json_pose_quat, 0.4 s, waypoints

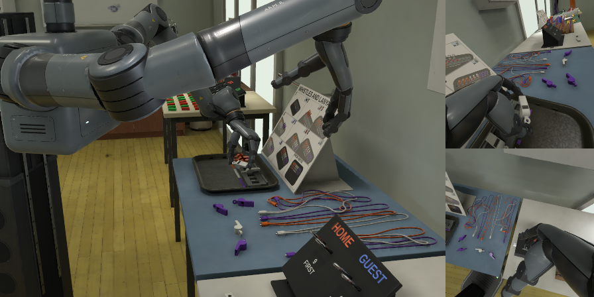R 589 -137 385, -62 24 -75, 78 15 -61, 96, tips 17 -13 122, 29 106 123, 6 107 125, -18 107 121. L 396 398 79, -10 -31 -94, -90 43 -4, 39, tips 16 -9 124, 27 -85 125, 6 -44 71, -13 -41 63. Base. Camera 597 -975 558, -18 94 -30, 98 18 -1
{"right": {"position": [0.589, -0.137, 0.385], "rotation": [0.330, -0.639, -0.681, 0.136], "gripper": 0.096, "thumb": [0.017, -0.013, 0.122], "index": [0.029, 0.106, 0.123], "middle": [0.006, 0.107, 0.125], "ring": [-0.018, 0.107, 0.121]}, "left": {"position": [0.396, 0.398, 0.079], "rotation": [0.128, 0.524, -0.835, 0.106], "gripper": 0.039, "thumb": [0.016, -0.009, 0.124], "index": [0.027, -0.085, 0.125], "middle": [0.006, -0.044, 0.071], "ring": [-0.013, -0.041, 0.063]}, "base": [0.000, 0.000, 0.000]}

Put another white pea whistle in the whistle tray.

{"right": {"index": [0.029, 0.106, 0.124]}, "left": {"position": [0.399, 0.469, 0.077], "rotation": [0.149, 0.721, -0.649, 0.191], "gripper": 0.037, "thumb": [0.017, -0.010, 0.124], "index": [0.027, -0.084, 0.125]}}
